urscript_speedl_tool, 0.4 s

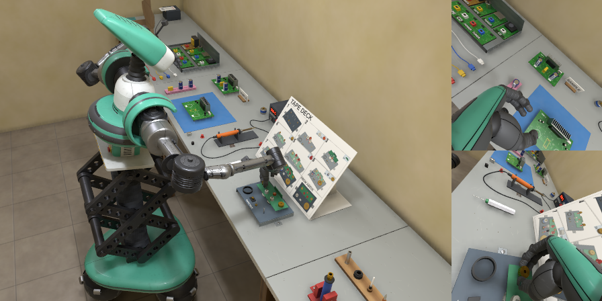R 168 1051 1215, -1 100 0, 0 0 100, 14, tips 15 31 124, 24 59 125, 7 60 125, -10 40 63, -21 39 57. L -228 897 1925, 59 61 -53, -21 -51 -83, 32, tips 15 -24 124, 24 -70 125, 6 -70 125, -10 -40 66, -21 -39 60. Base. Camera 1096, 1 60 80, 100 -2 0

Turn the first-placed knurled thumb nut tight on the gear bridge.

speedl(in_tool([-0.004, 0.000, 0.002, 0.01, 0.02, 1.70]), a=5) # right
rq_move(254) # right
set_thumb([0.000, 0.004, 0.002]) # right
set_index([-0.001, -0.004, 0.001]) # right
set_middle([-0.002, -0.003, 0.000]) # right
set_ring([0.000, 0.000, -0.006]) # right
set_little([-0.002, 0.001, -0.007]) # right
speedl(in_tool([0.000, 0.000, 0.000, 0.00, 0.00, 0.00]), a=5) # left
rq_move(171) # left
set_thumb([0.000, 0.000, 0.000]) # left
set_index([0.000, 0.000, 0.000]) # left
set_middle([0.000, 0.000, 0.000]) # left
set_ring([0.000, 0.000, 0.000]) # left
set_little([0.000, 0.000, 0.000]) # left
set_base([0.000, 0.000, 0.000])
